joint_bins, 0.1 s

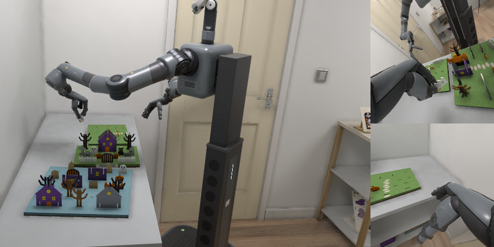R joints 26 72 -59 114 -135 27 -108, 431 -110 77, -10 52 -85, 99 2 -10, 96, tips 17 -13 122, 29 106 123, 6 107 125, -18 107 121. L joints 29 63 -20 77 106 -102 -97, 502 398 176, -2 -6 -100, 32 95 -6, 0, tips 17 -40 123, 24 -54 124, 6 -52 124, -14 -42 56. Torso joints 807. Base. Camera -811 1639 764, 47 -82 -32, -85 -52 9

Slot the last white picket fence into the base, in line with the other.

128 128 128 128 128 128 128 255 128 128 128 128 128 128 128 128 128 128 128 128 138 118 121 125 123 124 128 0 128 128 128 128 128 128 128 128 128 128 128 128 128 128 128 128
